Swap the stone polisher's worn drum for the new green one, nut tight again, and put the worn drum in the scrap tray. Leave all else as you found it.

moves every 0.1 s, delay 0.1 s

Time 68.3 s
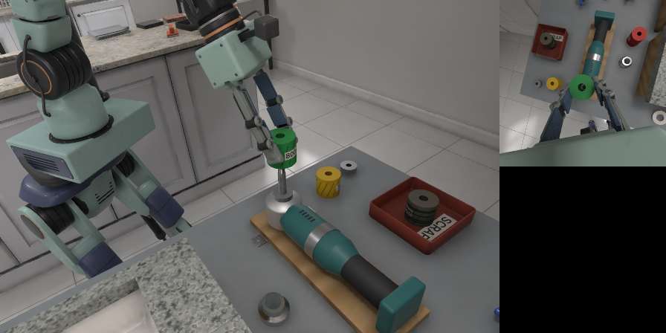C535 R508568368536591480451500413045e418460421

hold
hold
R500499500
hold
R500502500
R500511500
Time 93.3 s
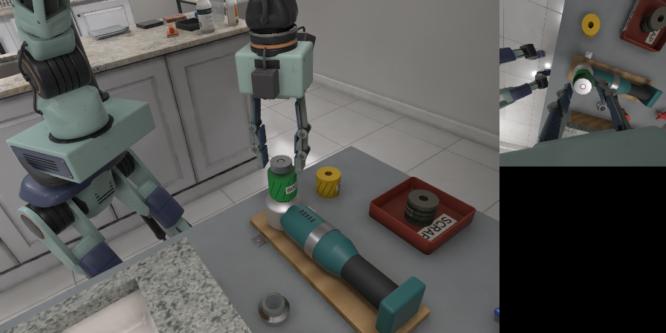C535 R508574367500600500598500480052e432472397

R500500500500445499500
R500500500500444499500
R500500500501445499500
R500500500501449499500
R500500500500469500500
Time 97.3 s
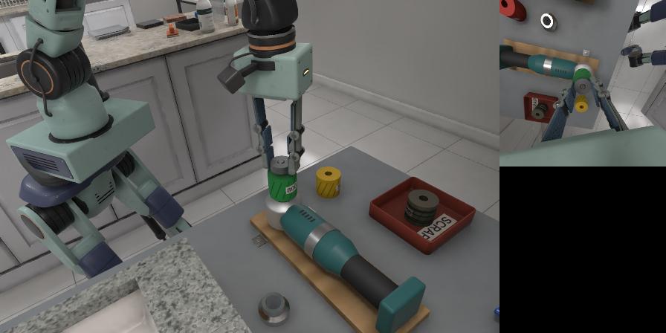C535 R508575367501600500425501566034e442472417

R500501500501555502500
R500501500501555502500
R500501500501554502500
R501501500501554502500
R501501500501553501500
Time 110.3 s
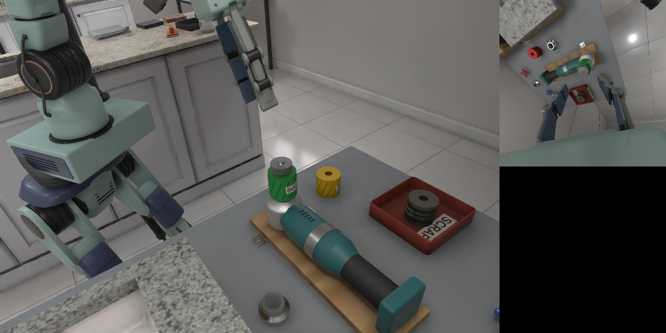C535 R500546372527595485466524591069e408457425

done
